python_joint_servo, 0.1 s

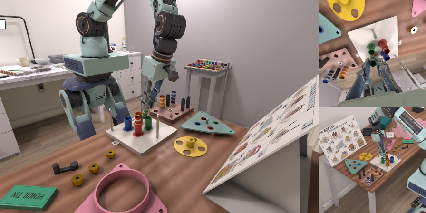R joints -15 49 -32 92 23 65 -23, 476 -65 898, -33 2 -95, -3 -100 -1, 19. Torso joints 389. Base. Camera 895 -495 1153, -59 70 -40, 76 65 2
arm.servo_j([-0.257, 0.863, -0.556, 1.609, 0.401, 1.140, -0.408])
arm.gripper.move(0.019)
torso.move(0.389)
base.move(0.000, 0.000, 0.000)

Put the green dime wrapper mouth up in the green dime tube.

arm.servo_j([-0.246, 0.899, -0.537, 1.612, 0.416, 1.100, -0.413])
arm.gripper.move(0.017)
